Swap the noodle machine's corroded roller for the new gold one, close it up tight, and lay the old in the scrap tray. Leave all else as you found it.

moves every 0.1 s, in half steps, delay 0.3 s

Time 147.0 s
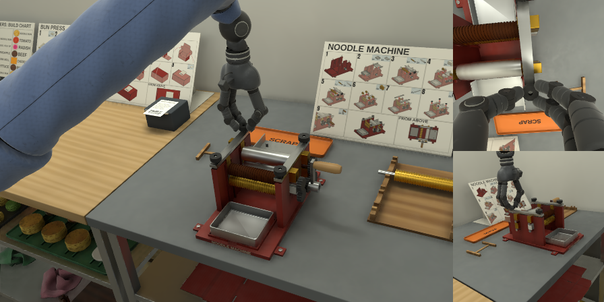C531 R498639514500600500421500561015t500481675i515519677m485518677e499513410

R498494497500396500500m500486495
R498494497500396500500t500516493i500488496e469466525
R498494497500396500500m500487495
R498494497502396499500
R498494497502398499500t500516494
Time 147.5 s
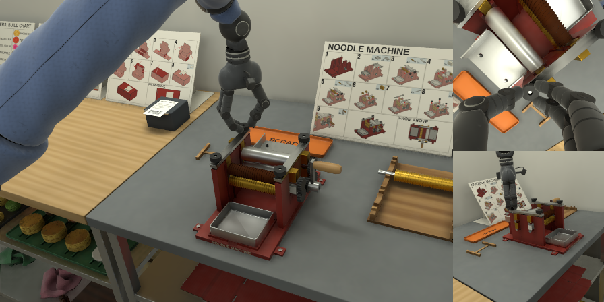C531 R498639514500600500407500464016t500480675i515519677m485518677e493505413

R498494497502398499500
R498496497500396500500e462468530
R498494497500396500500t500515494i500489496m500488496
R498494497502398499500i500490496m500489496
R498494497502398499500
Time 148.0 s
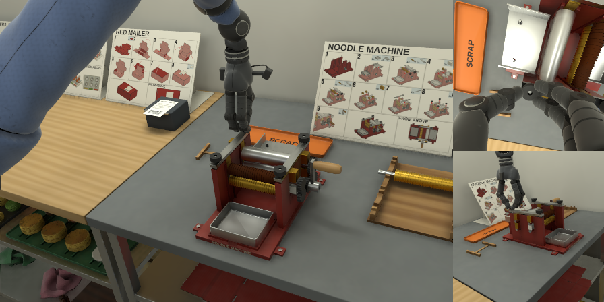C531 R497639515500600500466500406016t500480675i515519677m485518677e484495418

R498494497502396499500t500514494
R498494497500396500500i500491497m500490496
R498494497500398500500
R498494497502396499500
R498494497502396499500
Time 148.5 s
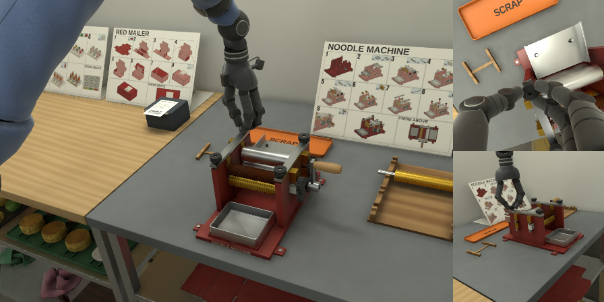C531 R497639515500600500565500424016t500480675i515519677m485518677e473486424

R498494497502400499500
R498494497500432500500
R499494498500472500500i500489496m500489496
R499494498
hold
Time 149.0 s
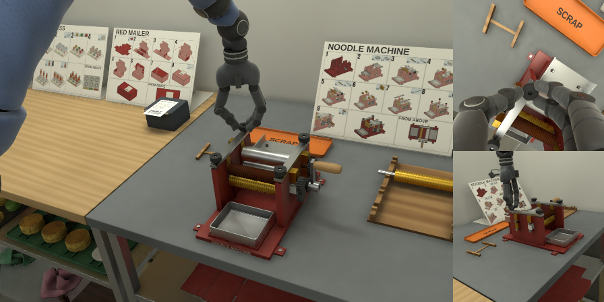C531 R496639514500600500600500498016t500480675i515519677m485518677e461479432

Rt500512496i500491497m500490497
Rt500505499i500496499m500496499
R497492500t500499500i500501500m500501500e516512498
R497492500500514500500t500498500i500502500m500502500e544524478
R497492500500534500500t500497499i500503499m500503499e569538463
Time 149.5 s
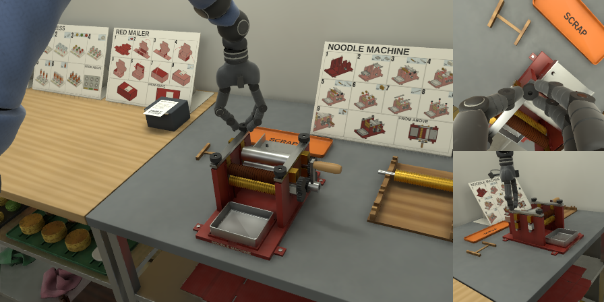C531 R496639514500600500599500511016t500480675i515519677m485518678e459479433

R499494498500562500500t500496499i500504499m500503499e570542464
R499496498500584500500t500497500i500504500m500503500
R500496500500594500500
R498496501500594500500t500498501i500502501m500504501
R499496498500594500500t500498501i500502501m500503500
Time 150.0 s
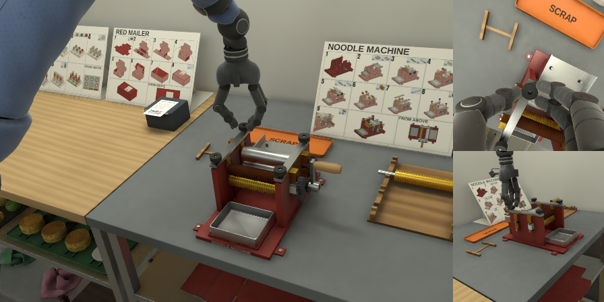C531 R497638514499600500598501478025t500475675i515523677m485522677e470484425

R500496497499596498500t500498501
R500498497498596501500
R499498498498596501500t500499500i500501500m500501500
R499498498500594500500t500499500
R500498497499594498500
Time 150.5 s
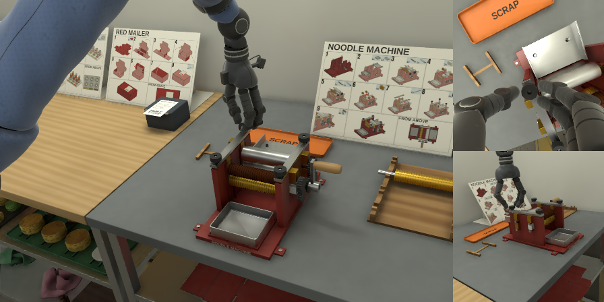C531 R497638515500600500553500415030t500473676i515526678m485526678e481492419

R499496496500594500500
R498496497500596500500
R499498496500596500500e528538497
R499500496498596501500t500502500i500498500m500498500
R499498496498594501500t500505500i500495500m500495500
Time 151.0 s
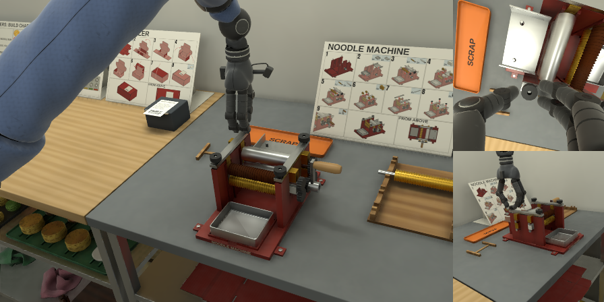C531 R498638514500600501461500408032t500472676i515527678m485527678e490501414

R499500496500592500500
R498498497500564500500t500504500i500495500m500495500
R496500498t500501500i500499500m500499500
R497498500499472498500t500505498i500496498m500496498
R497498500499426498500t500513495i500491496m500489496
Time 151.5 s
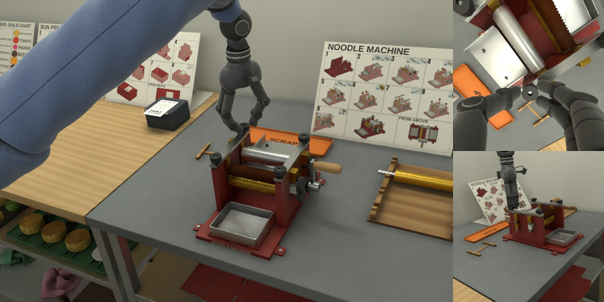C531 R498639514500600501407500463025t500476676i515523678m485524678e498511410

R497496500500402500500t500515494i500489496m500488496
R497496500500398500500t500518493i500488496m500486495
R497494500502398499500t500521491i500486495m500483494
R494494499502398499500t500523489i500484494m500481493e468464521
R494494499502400499500t500525488i500483493m500479492
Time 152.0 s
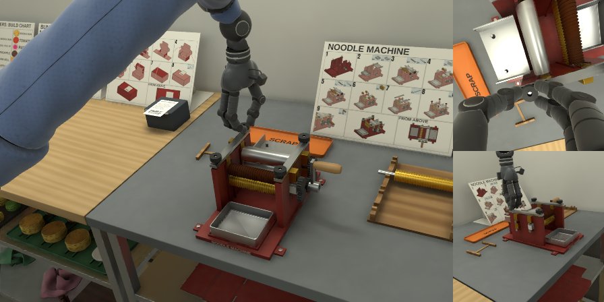C531 R498639514500600500430499429018t500479675i515519676m485521677e495508412

R496494498502400499500t500524489i500484494m500481493
R495494496500398500500t500523489i500485494
R495494496500398500500
R495494496500398500500
R494494495503398500500
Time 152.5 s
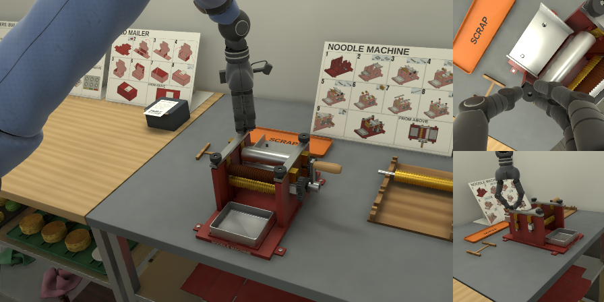C531 R497639515500600500516500401017t500480675i515518676m485521677e486497417

R494494495503398500500
R495494494500398500500t500522490i500486495m500482493
R496494495500400500500
R496494495500402500500
R498488494500432500500i500485494
